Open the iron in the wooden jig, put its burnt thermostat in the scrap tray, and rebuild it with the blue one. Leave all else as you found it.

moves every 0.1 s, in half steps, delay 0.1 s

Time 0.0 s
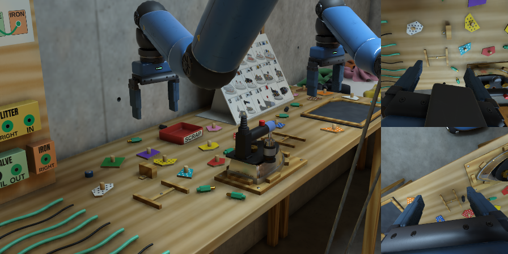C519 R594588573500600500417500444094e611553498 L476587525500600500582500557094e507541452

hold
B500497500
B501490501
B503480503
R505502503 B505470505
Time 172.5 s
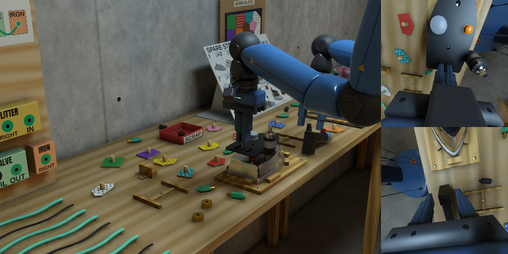C519 R585614571483596480424500565048e657561533 L530606523500600501577501436005e580563462

L501510498
L503508499
L502508501
L500508500
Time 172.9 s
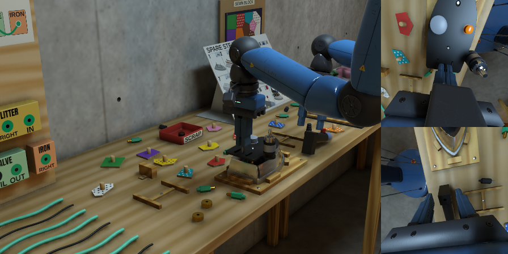C519 R585614571483596480424500565048e657561533 L531608523500600501577501436005e581563462

L500508500
L500508500
L500506500
hold
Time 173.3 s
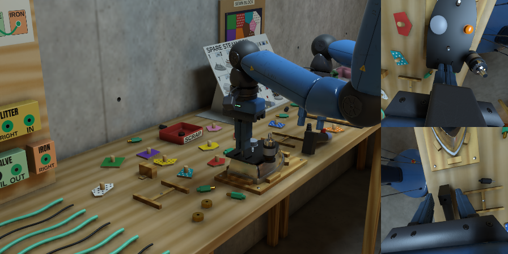C519 R585614571483596480424500565048e657561533 L530610523500600501577501436005e581563462

hold
hold
L500498500
hold
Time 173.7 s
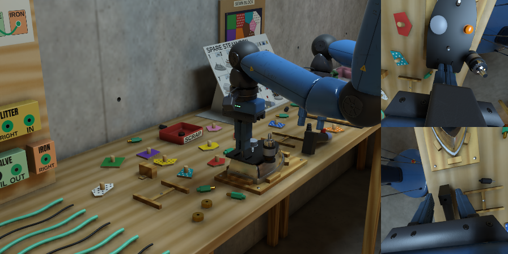C519 R585614571483596480424500565048e657561533 L530610523500600502577501436005e581563462

L500498500501500498500
hold
L500500500500500500540
L500500500499500502540
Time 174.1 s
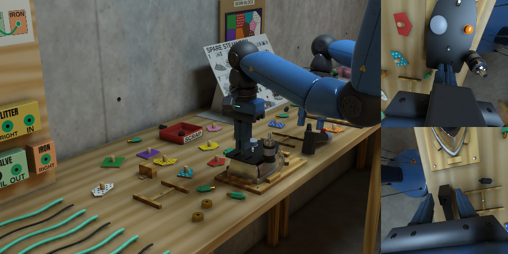C519 R585614571483596480424500565048e657561533 L530610523500600502577501436005e581563462

L500500500500500500540
L500500500500500500540
L500500500500500500536
hold
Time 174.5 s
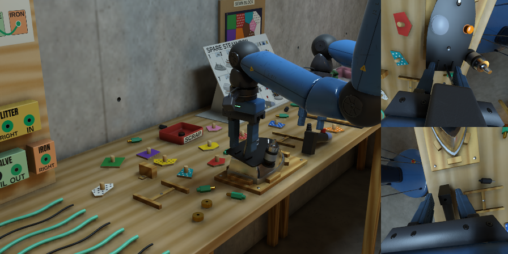C519 R585614571483596480424500565048e657561533 L530611523500600502577501436045e581563462

hold
hold
hold
hold
L496498495
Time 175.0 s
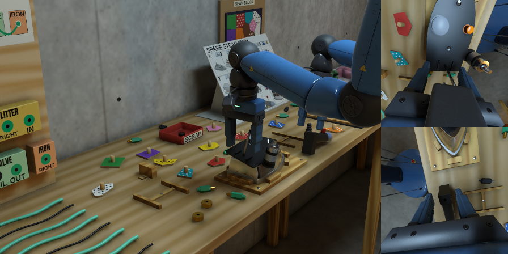C519 R585614571483596480424500565048e657561533 L530610523500600502577501436064e581563462

L488498485499500502500
L482496476
L480494472
L484494477
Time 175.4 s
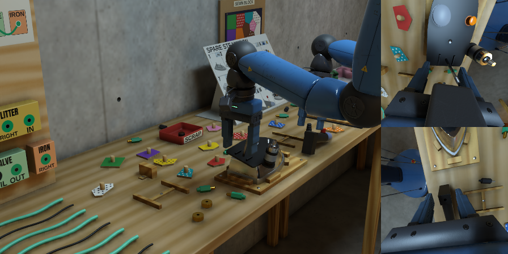C519 R585614571483596480424500565048e657561533 L527610520499600501577501436064e581563461

L491498489
hold
hold
L495502489500490500482
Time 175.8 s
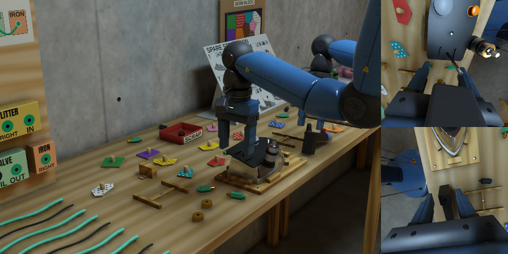C519 R585614571483596480424500565048e657561533 L526609517499600501577501436064e581563460

L485506476500478500500
L474510456500462500500
L464516439498448499500
L454520425498436499500
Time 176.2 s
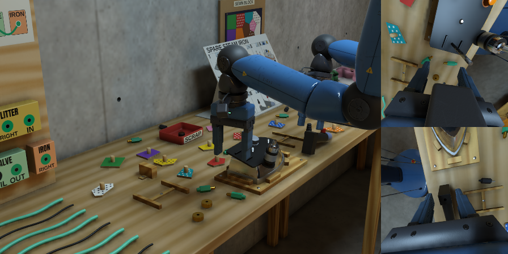C519 R585614571483596480424500565048e657561533 L521611510499600501589501454057e581563458

L448522416500430500500
L447524414500426500500
L448524416498426499500
L452520422497432501500
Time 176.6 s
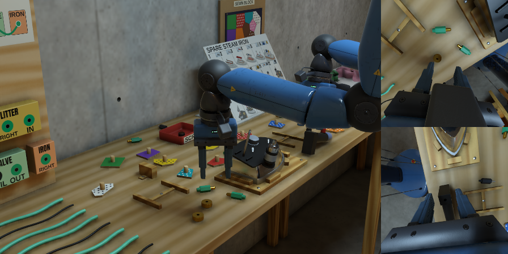C519 R585614571483596480424500565048e657561533 L510616492500600501600500506046e581563456

L458518433497442501500
L470512451497458501500
L480508469499474502500
L491504484499488502500
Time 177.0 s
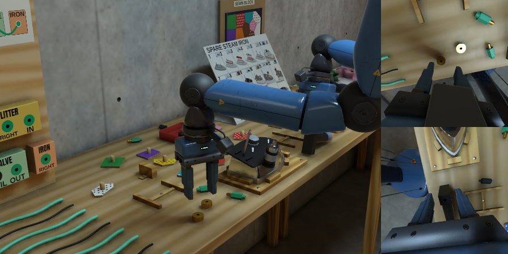C519 R584614571483596480424500565048e657561533 L502620480500600500590500544046e578563455

hold
L502498501500500500500
hold
L500500500500500500496
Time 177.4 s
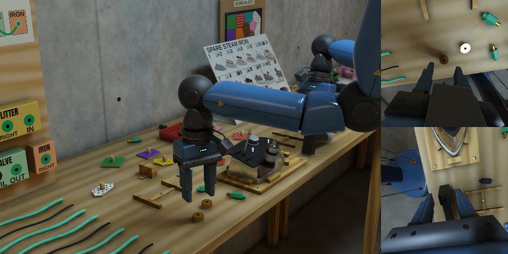C519 R585614571483596480424500565048e657561533 L501620478500600500588500547046e577563455

L500508500
L500518500
L500530500
L498540499
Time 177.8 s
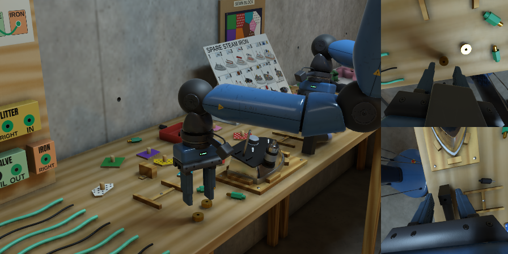C519 R585614571483596480424500565048e657561533 L501623478500600500588500547042e577563455

L497544501
L499540502
L500530500
L500518500
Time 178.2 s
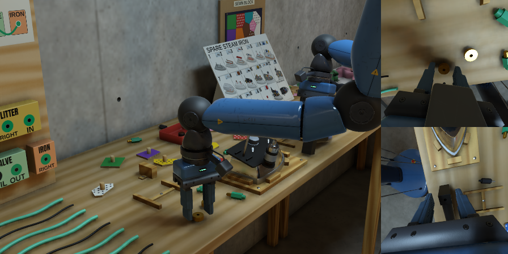C519 R585614571483596480424500565048e657561533 L501632479500600500588500547042e576563455

hold
hold
L501500498500500500475
hold
hold
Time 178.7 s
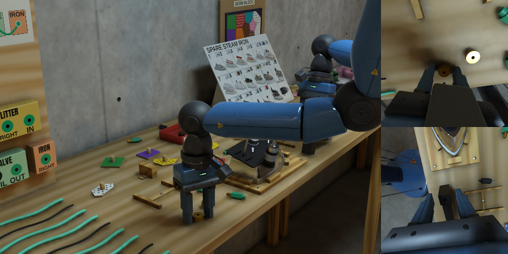C519 R585614571483596480424500565048e657561533 L501634478500600500588500547042e576563455

hold
hold
hold
hold
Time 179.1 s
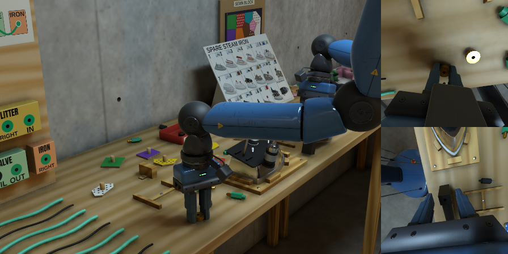C519 R585614571483596480424500565048e657561533 L501634478500600500588500547022e576563455

L502500501500500500493
L500500500500500500504
L500500500
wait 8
L498490499
L500478500
L503460507500492500500
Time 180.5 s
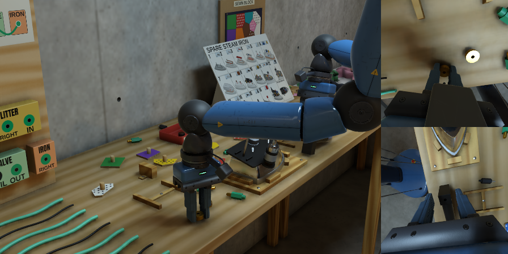C519 R585614571483596480424500565048e657561533 L501633478500600500588500547022e576563455

L509446518500480500500
L516440537500460500500
L525438553500440500500
L529438568500424500500
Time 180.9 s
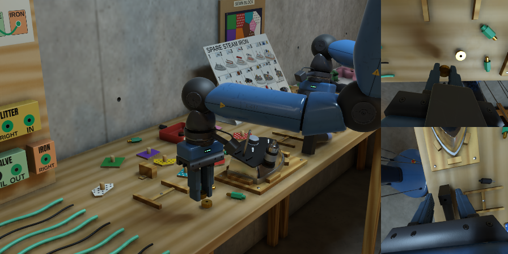C519 R585614571483596480424500565048e657561533 L503621484499600500575501566022e578563455

L534442578501412498500
L536442582501408498500
L536442582500408500500
L536444582500408500500
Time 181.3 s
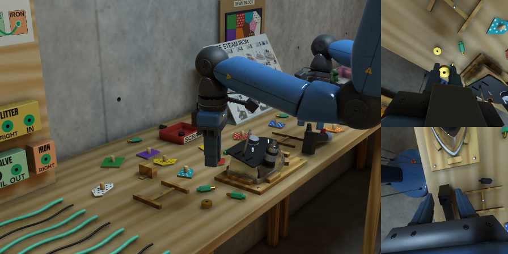C519 R585614571483596480424500565048e657561533 L511608501499600500519500598022e578563458

L540450580501406498500
L547464580501406498500
L557480577500406500500
L566496574500406500500
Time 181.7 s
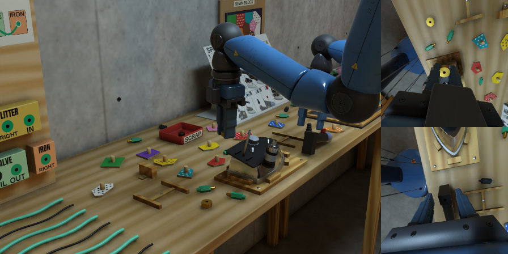C519 R584614571483596480424500565048e657561533 L521599519500600500451500587022e575562464

L572510573500408500500
L576516570502408501500
L576518570502408501500
L570516564503414499500
